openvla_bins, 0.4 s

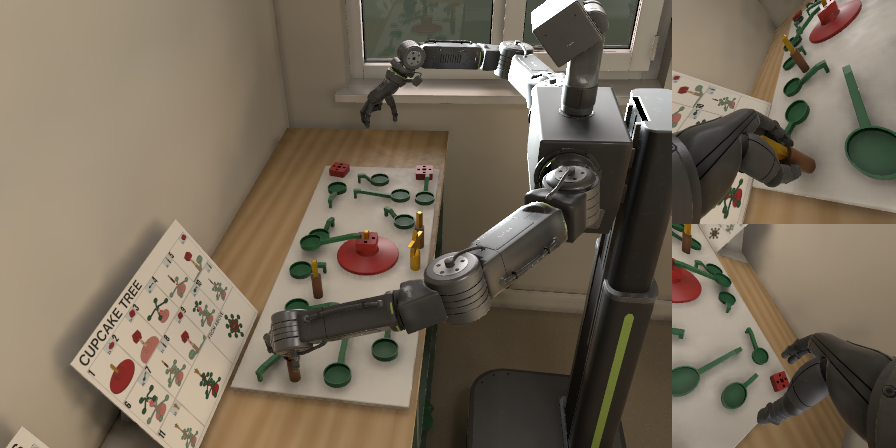R 130 -300 1770, 8 82 57, -97 19 -13, 72, tips 12 -3 105, 20 81 105, 6 81 105, -8 33 55, -18 33 50. L -89 274 1237, 6 81 59, 36 53 -77, 23, tips 13 -19 105, 20 -55 105, 5 -55 106, -9 -36 47, -18 -35 43. Base. Camera 991, -8 -82 -57

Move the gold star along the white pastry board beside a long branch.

128 128 128 128 128 128 228 128 128 128 128 128 128 128 128 128 128 128 128 128 128 128 127 109 114 128 128 128 134 128 132 128 128 121 128 128 121 128 129 130 133 128 130 132 128 128 128
